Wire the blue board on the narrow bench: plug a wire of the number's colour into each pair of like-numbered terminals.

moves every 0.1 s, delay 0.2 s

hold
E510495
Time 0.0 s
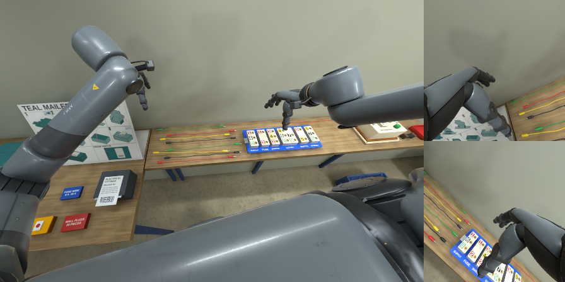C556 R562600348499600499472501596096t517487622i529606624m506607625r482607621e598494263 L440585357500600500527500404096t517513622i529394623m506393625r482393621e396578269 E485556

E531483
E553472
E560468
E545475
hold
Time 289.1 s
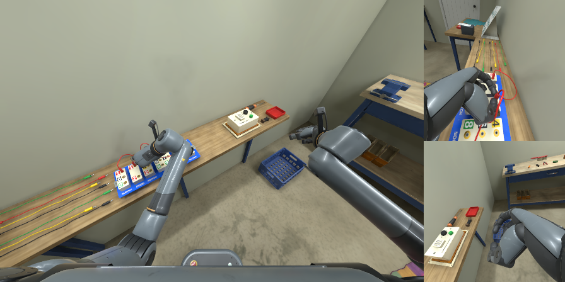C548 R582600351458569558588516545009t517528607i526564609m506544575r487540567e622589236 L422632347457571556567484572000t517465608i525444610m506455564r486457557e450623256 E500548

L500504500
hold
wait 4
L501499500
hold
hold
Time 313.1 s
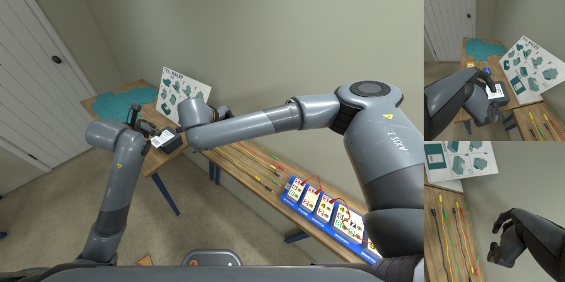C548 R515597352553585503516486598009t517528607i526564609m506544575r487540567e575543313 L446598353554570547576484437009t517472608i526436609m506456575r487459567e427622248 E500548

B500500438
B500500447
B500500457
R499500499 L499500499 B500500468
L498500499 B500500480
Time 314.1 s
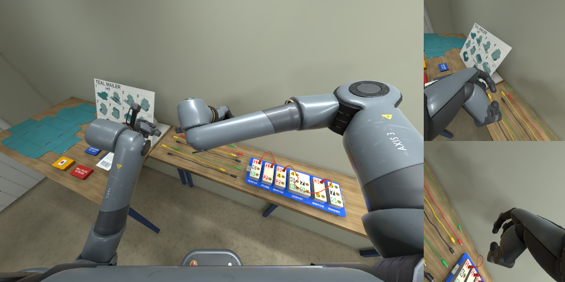C548 R515597352553585503516486598009t517528607i526564609m506544575r487540567e575543313 L446598352554570547576484437009t517472608i526436609m506456575r487459567e427622248 E500548

hold
R501508498t500497500i500503500e499496500 L501500500500498500500
R501518497e498491500 L501501500500496500500
R502529495e492490501 L503502501500495500500
R503539493t501499500i500501500e488486501 L504502501500493500500
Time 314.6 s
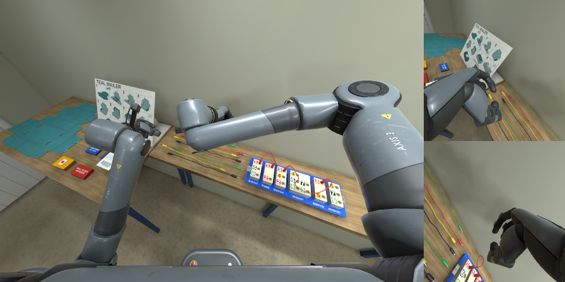C548 R515598352553585503516486598010t517528607i526565609m506544575r487540567e574543313 L446598352554570548576484438009t517472608i526436609m506456575r487459567e427622248 E500548

R504548491500501501500e485490502 L505502501500491500500
R505553491e486507503 L506502501500490500500
R505550491500501500500 L505501502500490500500e508500504
R505545492 L505502502500491500500e507499502
R503533494 L504502501500494500500
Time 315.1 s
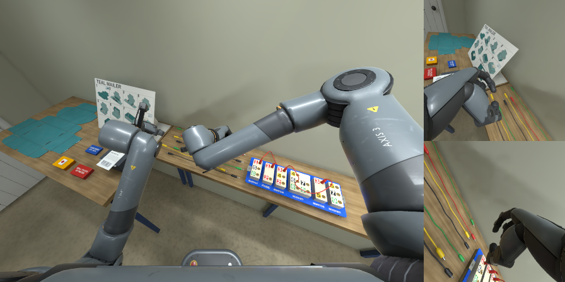C548 R517619348553585503517486598014t518525607i526567609m506544575r487540567e568539314 L448598353546570555584484449009t517472608i526436609m506456575r487459567e430623250 E500548

R502523495 L502502500500496500500
R501511497 L501500500
L501500500500499500500
hold
hold
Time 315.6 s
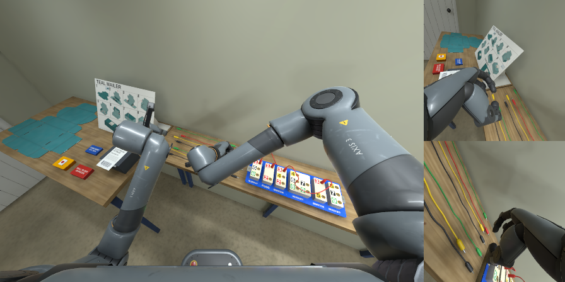C548 R518636345553585502518486597014t518525607i526567609m506544575r487540567e565548315 L449600354540569559589484458009t517472608i526436609m506456575r487459567e433623251 E500548

hold
hold
L500499499
hold
hold
R500500500
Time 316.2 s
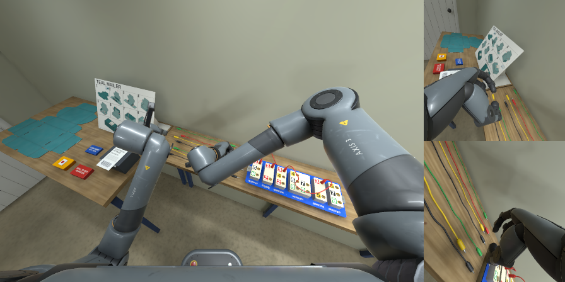C548 R518636345553585502518486597014t518525607i526567609m506544575r487540567e566548315 L449599354540570560590484459009t517472608i526436609m506456575r487459567e433623251 E500548

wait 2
R499505499500501497500
R498510497500501494500
R497518495500501490500
R496525494500501487500
R496532493500501486500
R497533494500501488500
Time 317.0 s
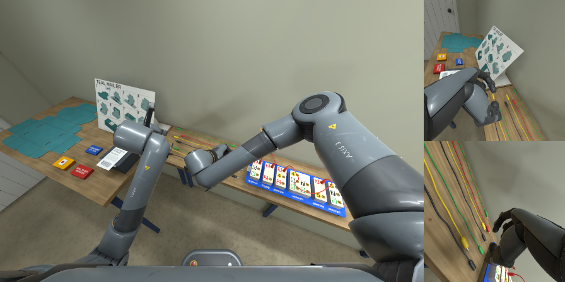C548 R518640344560580502518485597014t518525607i526567609m506544575r487540567e560552316 L449599354540570560590484459009t517472608i526436609m506456575r487459567e433623251 E500548

R499527496500500493500
R500519498500500497500
R500510500
R500503500
hold
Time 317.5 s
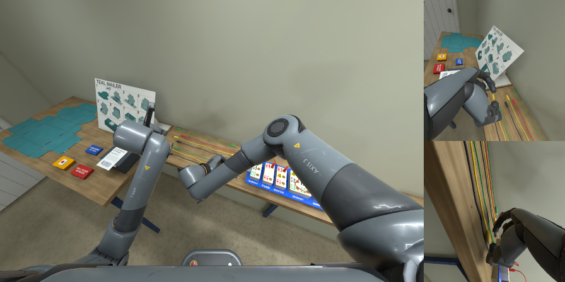C548 R517654341573568501516482597014t518525607i526567609m506544575r487540567e548566313 L449599354540570560590484459009t517472608i526436609m506456575r487459567e433623251 E500548

hold
hold
R500501500
R500502500
R500503500
R500503500
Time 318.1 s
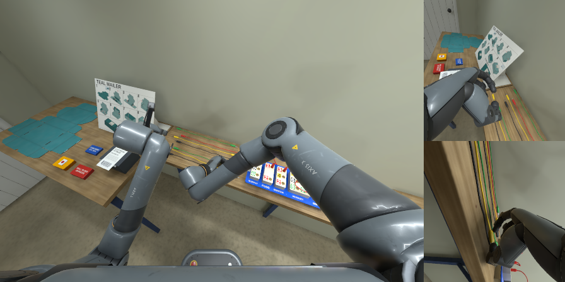C548 R517655342573568501516481597014t518525607i526567609m506544575r487540567e548567313 L449599354540570560590484459009t517472608i526436609m506456575r487459567e433623251 E500548

R500503500
R500503500t500502500i500497500
Rt500504501i499495500
R501502500t501504501 L500500501
Ri500495500
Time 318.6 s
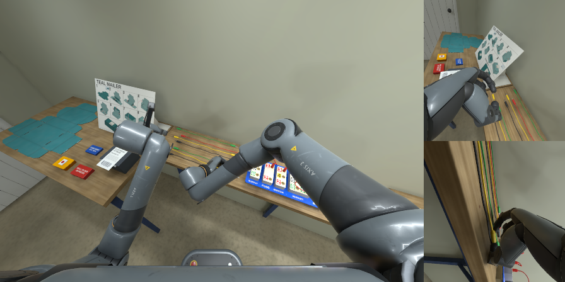C548 R517656342573568501516481597012t516526607i526566609m506544575r487540567e547568313 L449599354540569560590484459009t517472608i526436609m506456575r487459567e433623251 E500548

Rt501502500i500495500
R501503499t501502500i500495500
Rt501502500i500495500
Rt500503500i499495500
Rt500503500i499495500
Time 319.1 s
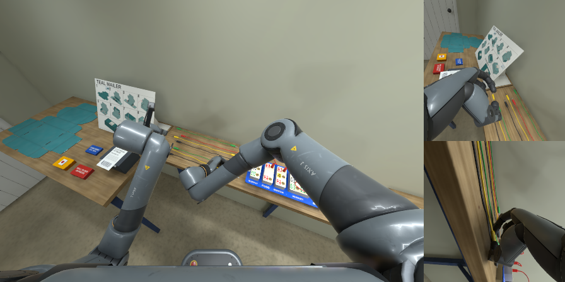C548 R517656342573568501516481597005t517531608i525561609m506544575r487540567e547568313 L449599354540570560590484459009t517472608i526436609m506456575r487459567e433623251 E500548

Rt500504500i499495500
R501503498t500504500i500499500
Rt500504499
Rt500505499
hold
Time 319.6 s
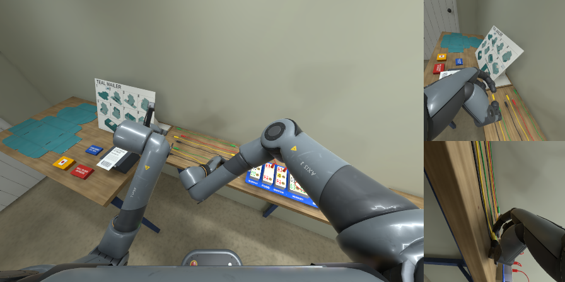C548 R517656342573568501516481597001t517534609i525558609m506544575r487540567e547568313 L449599354540570560590484459009t517472608i526436609m506456575r487459567e433623251 E500548

Rt501505499i500499500
Rt501501499
Rt502505497i500495498m500500498r500500498
Rt502508495i499492496m500500497r500500497
Rt502509495i499491496m500500497
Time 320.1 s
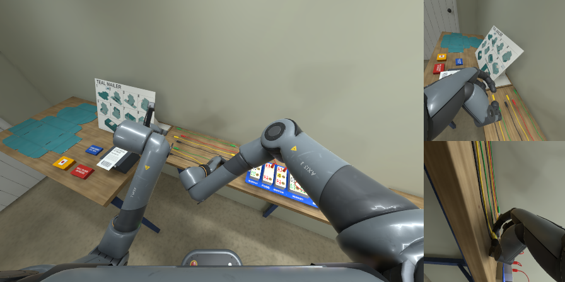C548 R517656342573568501516481597000t517536608i525559609m506544575r487540567e547568313 L449599354540570560590484459009t517472608i526436609m506456575r487459567e433623251 E500548

Rm500500497r500500497
Rm500500497r500500497
Rm500500497r500500497
Rm500500497r500500497
R500501499t502511494i499489495m500500497r500500497 Lt500501500i500499500
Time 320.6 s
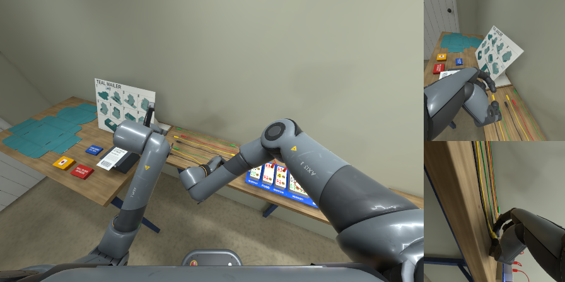C548 R517656342573568501516481597000t517537608i525559608m506544570r487540562e547568313 L449599354540570560590484459009t517472608i526436609m506456575r487459567e433623251 E500548

R500494499500500501500t504519488i499482489m500500497r500501498 L499503502499503504500
R500485499501501502500t505525483i498477484m500500497r500501498 L497507505499508509500i500499500
R498480501505504508500t505524484i498478484e506478505 L495510509498512513500
R496480502508508514500t505520488i498481488m500501498r500501498e508476505 L494513511497515516500
R495485503511510518500t506517490i499483489m500501498e515486503 L494515512497517519500
